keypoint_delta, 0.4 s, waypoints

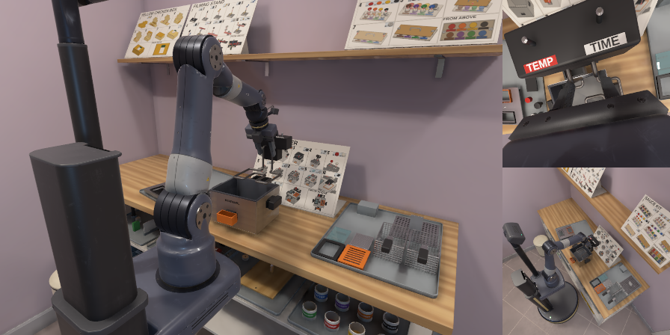R 59 297 1100, 23 91 35, 85 -1 -52, 47. Base. Camera 563, 0 31 95, 100 0 0

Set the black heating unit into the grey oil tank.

R450536519510498496491500503 B500499500
